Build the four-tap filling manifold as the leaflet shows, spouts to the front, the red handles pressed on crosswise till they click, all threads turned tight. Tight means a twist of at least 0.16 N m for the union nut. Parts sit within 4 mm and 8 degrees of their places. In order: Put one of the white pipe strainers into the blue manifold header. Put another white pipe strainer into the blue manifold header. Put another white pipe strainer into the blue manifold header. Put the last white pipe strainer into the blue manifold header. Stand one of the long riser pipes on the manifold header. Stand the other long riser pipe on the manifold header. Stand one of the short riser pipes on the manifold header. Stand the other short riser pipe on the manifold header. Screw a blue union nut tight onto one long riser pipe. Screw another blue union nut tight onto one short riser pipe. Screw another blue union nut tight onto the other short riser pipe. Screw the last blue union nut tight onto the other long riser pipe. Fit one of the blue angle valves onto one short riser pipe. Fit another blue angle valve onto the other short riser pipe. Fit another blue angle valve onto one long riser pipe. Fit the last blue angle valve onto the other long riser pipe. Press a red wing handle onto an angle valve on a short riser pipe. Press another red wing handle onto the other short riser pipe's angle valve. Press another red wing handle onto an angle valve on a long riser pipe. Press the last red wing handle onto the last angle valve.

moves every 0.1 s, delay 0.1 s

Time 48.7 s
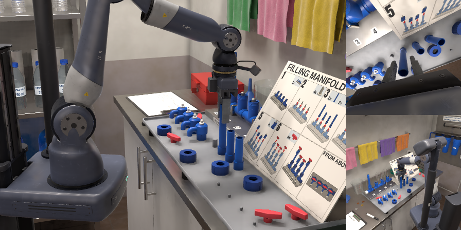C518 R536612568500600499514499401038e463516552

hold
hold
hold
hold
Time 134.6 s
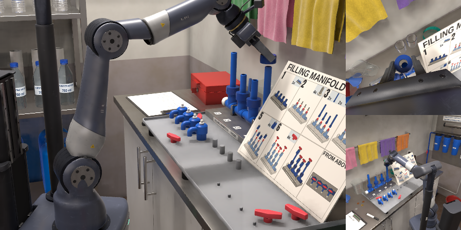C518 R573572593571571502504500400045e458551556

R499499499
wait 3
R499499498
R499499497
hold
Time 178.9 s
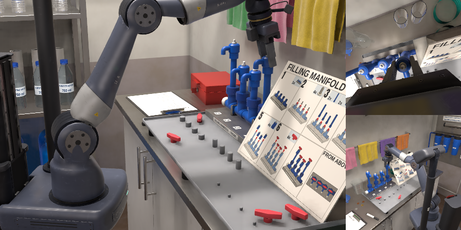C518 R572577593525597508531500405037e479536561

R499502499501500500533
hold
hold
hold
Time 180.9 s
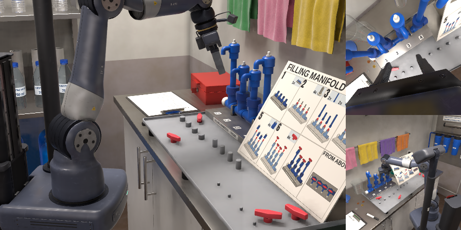C518 R537590618534594499497500400070e454527563

R481540524
R481542524
R482542524501500500500
R485541523
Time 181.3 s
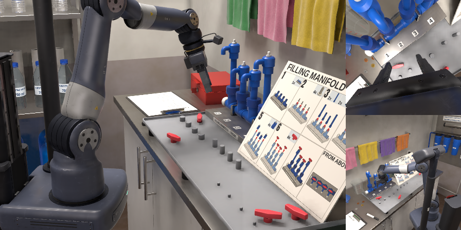C518 R529609629534594497494500400070e456529571

R487538521
R489532516
R492526511
R496514505
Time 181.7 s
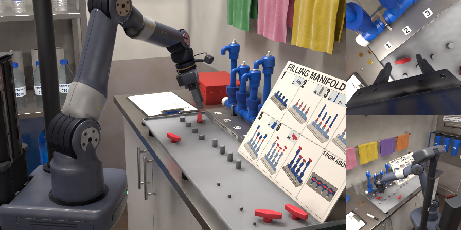C518 R524624638534594498494500400070e459533579

R498505501
hold
hold
hold
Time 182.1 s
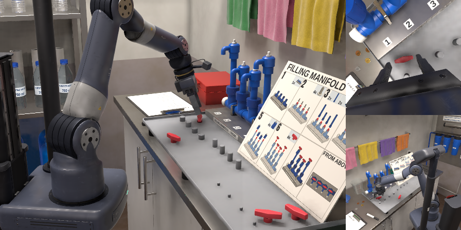C518 R523627639534594498494500400070e459533579

hold
R502510500
R504519500
R503519499
R501513499
R500506499
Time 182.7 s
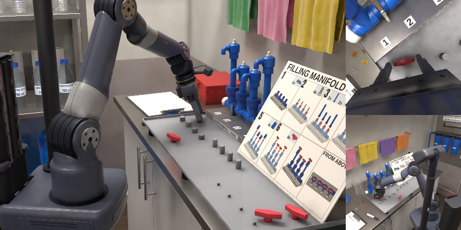C518 R524634639534594498494500400070e462535582

hold
hold
hold
R500499499500500500460
R500499499500500500460
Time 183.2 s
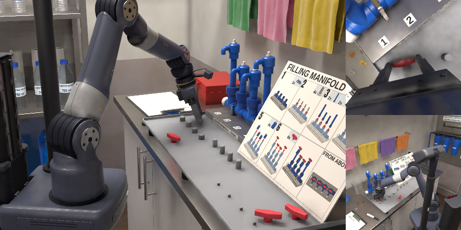C518 R525635639534594498494500400070e462535582

R499499499500500500460
R499499499500500500460
R500499499500500500490
R500500499500500500490
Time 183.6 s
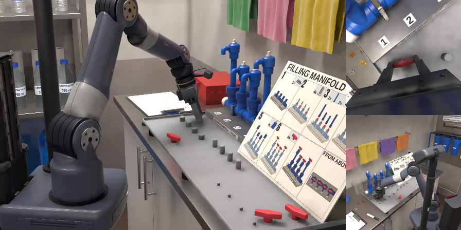C518 R525635639534594498494500400057e462535582

R500495499500500500490
R499486499
R500473498500499500500
R502458496500498500500
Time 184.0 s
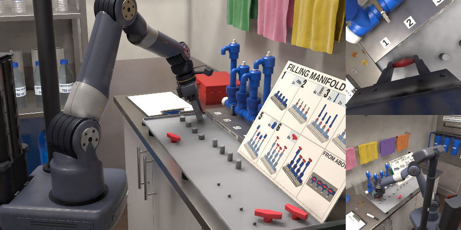C518 R525629639534594498494500400057e460534580

R505448495500496500500
R507447493500493500500
R509446492500492500500
R511447491500491500500
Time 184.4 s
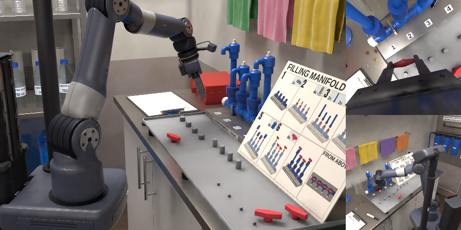C518 R527606636534594501503500400057e456529572

R515448491500490500500
R520450490500490500500
R527454491500491500500
R534459492500491500500
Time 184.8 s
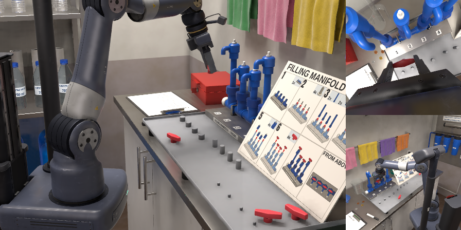C518 R536585633533594506518500402057e457529568

R540469494500492499500
R546479496500492499500
R543491499500494500500
R535502500
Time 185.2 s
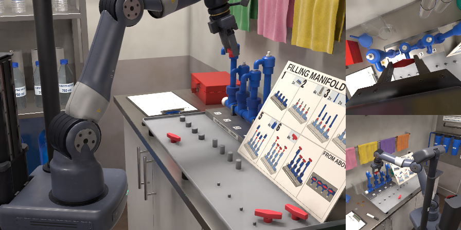C518 R554575631532594510529500404057e470535573

R522505500500499499500
R508502499
hold
hold
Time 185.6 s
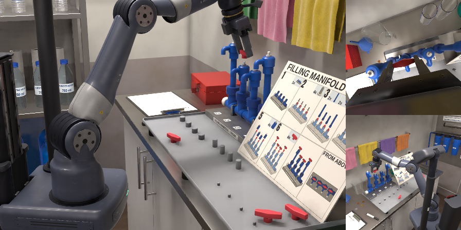C518 R560576631532594510530500405057e475538575

R498504499
R497507499
R499506499
R501505499
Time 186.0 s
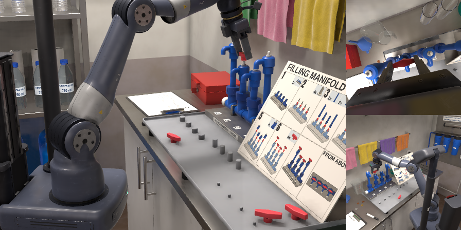C518 R560579631533594510530500405057e474537575

R501507499
R499508499
R498507499
R499507499
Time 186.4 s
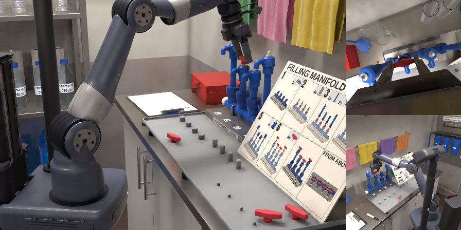C518 R560581631533594510530500405057e474537575

R499509499
R500511499
R500513500
hold
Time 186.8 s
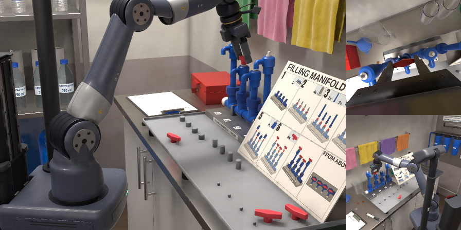C518 R560582631534593511530500405057e473536574

R500508499
R500503499
R500499499
R500496499
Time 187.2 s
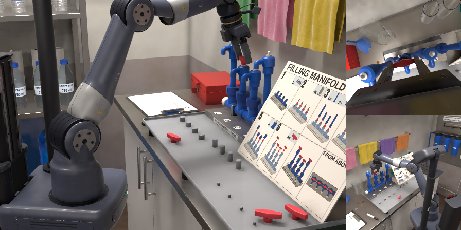C518 R560582631533594510530500405057e474537575

R499495499
hold
hold
hold
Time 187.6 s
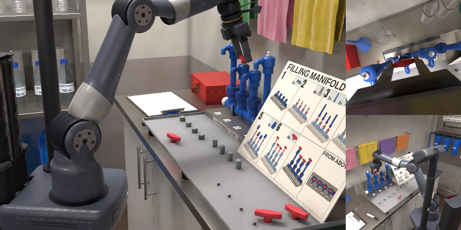C518 R560581631533594510530500405057e474537575

R499501499500500500513
R499503499
hold
R498498499
R494488497
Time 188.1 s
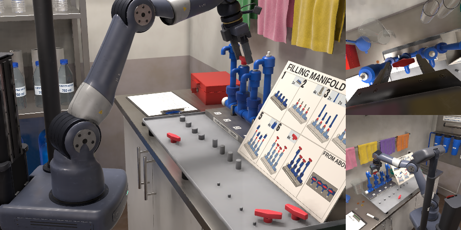C518 R560582631532594510530500405070e474537575

R487482494
R475494486499497501500
R465512479499493503500
R460523475498490505500
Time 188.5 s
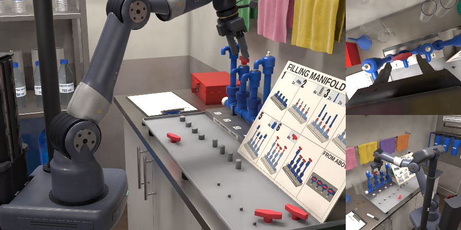C518 R552579628531594510533499406070e465531569

R461527475498489505500
R462530475498488505500
R463529474497488506500
R463531473497488506500
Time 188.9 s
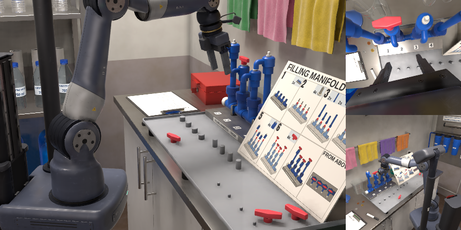C518 R536591617522597512549500413070e454526559

R464530474497489505500
R464531474497492503500
R465532473498494502500
R467532473
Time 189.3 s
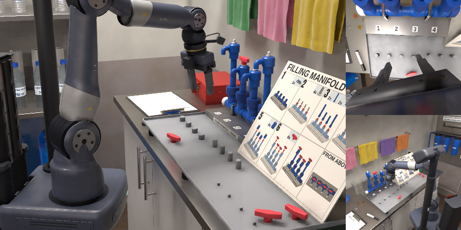C518 R520605607515598511561499421070e444523552

R468532473500499501500
R470531474
R473530477
R478528482
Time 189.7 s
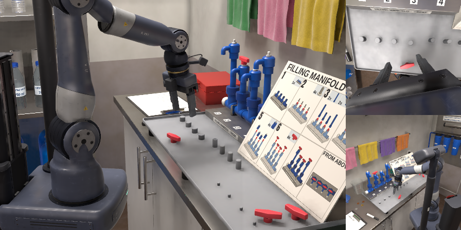C518 R507619596514598511563500422070e436523546

R484523487
R492512493
hold
hold
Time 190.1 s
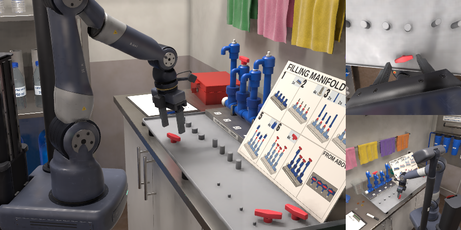C518 R501627592514598511562500422070e435523545

R500500500
R500502500
R500511500
R501519500
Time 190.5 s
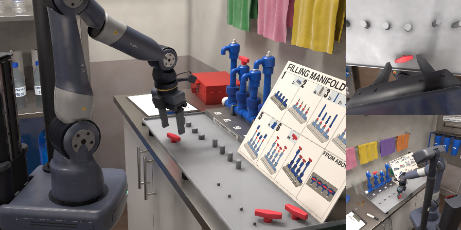C518 R501629592514598511563500422070e436523546

R501519500
R500513500
R499506499
R500501499
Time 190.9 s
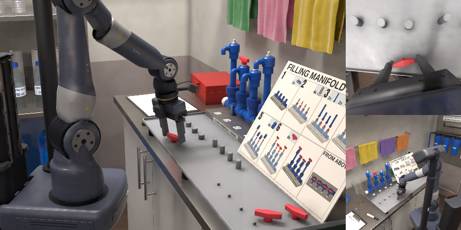C518 R501635592514598511563500422070e440523549

hold
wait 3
R501500500
hold
R500500499
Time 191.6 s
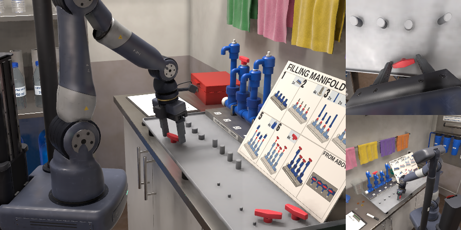C518 R502635592514598511563500422070e440523549

hold
hold
R500500499500500500460
R500500499500500500460
R500500500500500500460
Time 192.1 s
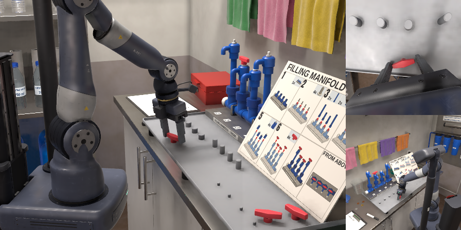C518 R502635592514598511563500422058e440523549

R500500500500500500460
R500498499500500500490
R500491499500500500490
R502482500500500500490
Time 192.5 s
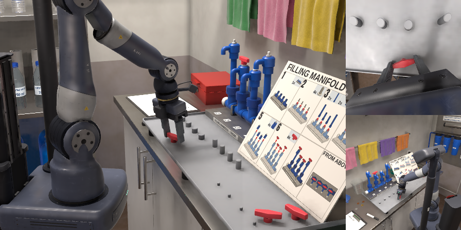C518 R502634592514599510562500422057e440523549

R511471503
R521463507
R528460509
R530461509
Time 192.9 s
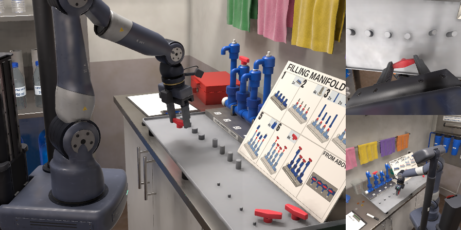C518 R509619595514599510563500422057e438523548

R530461509500502500500
R530461510500503500500
R531460510500506500500
R531462509500510500500
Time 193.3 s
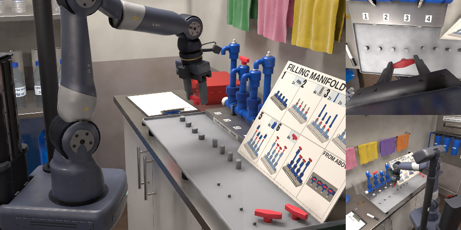C518 R523602599514599510558500419057e444523551

R532462509500512500500
R533463509500513499500
R534466510500513499500
R537468512501512500500
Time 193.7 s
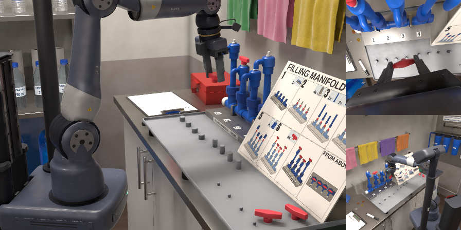C518 R537586603516599507542499409057e455526557

R540473512501511500500
R542478513500509500500
R543485513
R541492513500501499500
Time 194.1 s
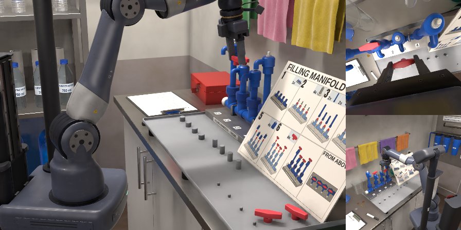C518 R555576609516599505531500405057e473534566

R534500511
R525505508
R514504504
hold
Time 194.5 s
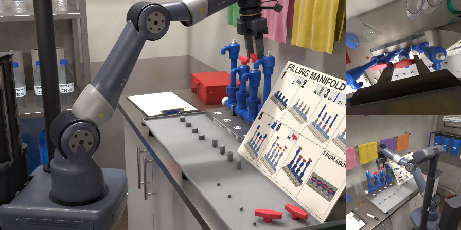C518 R567577612516599505530500405057e485543571

R499499499
hold
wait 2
R498499499
hold
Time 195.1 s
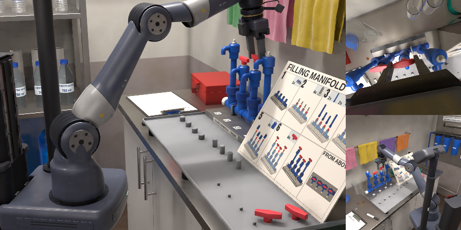C518 R566577612517599505530500405057e485542571

hold
hold
R497502499
R496506498
R498506499
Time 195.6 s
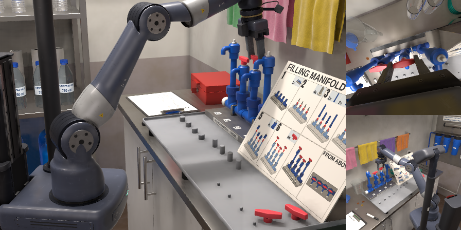C518 R566579612517598505531500405057e483541571

R501506499
R501507499
R499508499
R498507499
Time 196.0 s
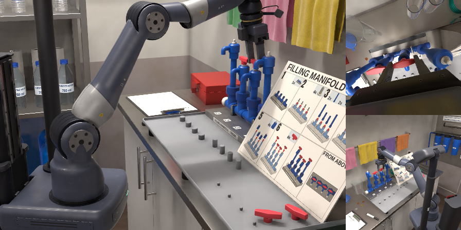C518 R566582612517598505531500405057e483541571

R498507499
R499509499
R500511499
R500512499
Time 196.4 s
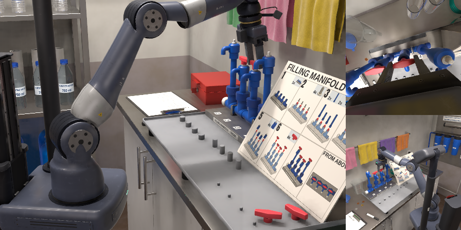C518 R566582612518598506531500405057e482540570

hold
R500508500
R500503500
R500499499
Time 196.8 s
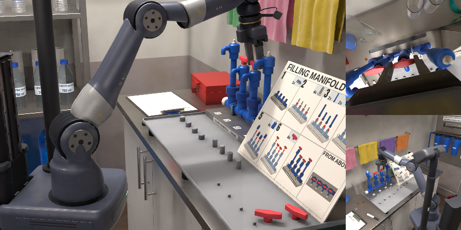C518 R566582612517598505530500405057e482541570

R499495499
R499495499
R499496499
hold
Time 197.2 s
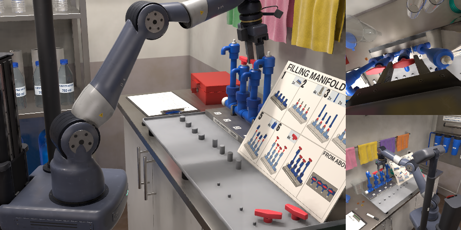C518 R566581612517598505531500405057e483541571

hold
hold
R499501499500500500510
R499503499
hold
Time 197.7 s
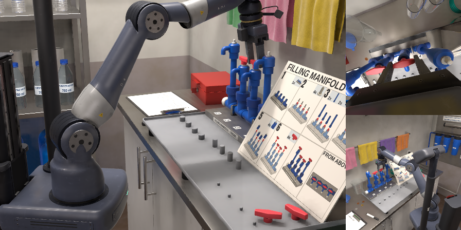C518 R566582612516599505531500405066e483541571

R498498499
R493489497
R487478494
R480469486
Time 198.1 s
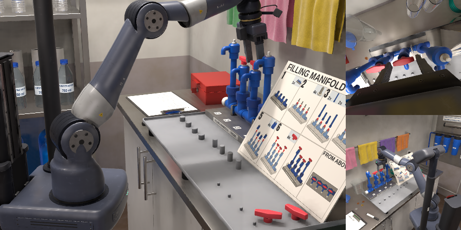C518 R564577611517598505531500405067e481539570

R475468476
R475477463
R478489453
R485501448
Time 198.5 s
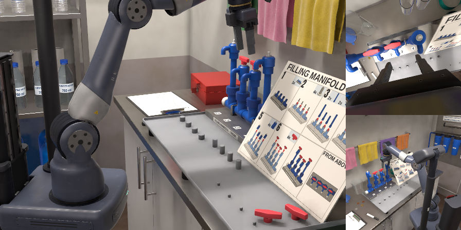C518 R554568597517598505531500405067e469531561

R490509447
R495515448500499499500
R499518448
R502521448501498498500
